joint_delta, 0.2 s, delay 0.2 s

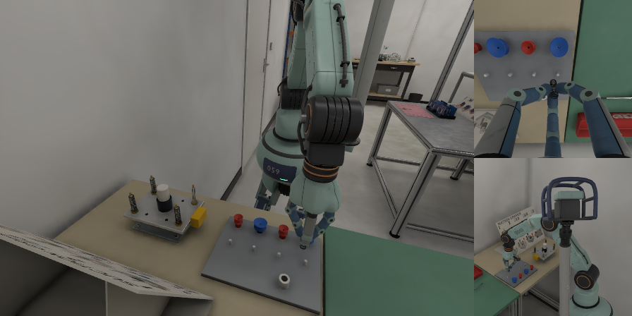R joints -25 30 95 -4 48 -47, 467 228 101, 1 1 -100, 26 96 1, 8, tips 0 -11 146, 12 7 146, -10 5 146. Torso joints 278. Base. Camera 839 289 469, -74 -47 -48, -55 84 2

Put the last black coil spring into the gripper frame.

R584427535517535405492t500508496i487493493m512494493 B500500500
